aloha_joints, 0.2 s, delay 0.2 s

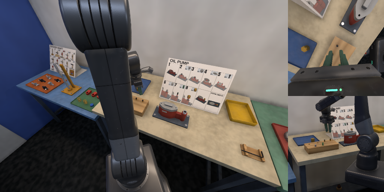R joints 5 19 101 -11 60 -85, 435 -134 998, -2 -17 -99, -100 8 1, 22. Torso joints 432. Camera -90 -21 1477, 70 -18 -69, -25 -97 0
[0.084, 0.339, 1.767, -0.198, 1.052, -1.480, 0.20, 0.432]

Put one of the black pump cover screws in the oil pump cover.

[0.103, 0.400, 1.704, -0.001, 1.040, -1.727, 0.20, 0.432]
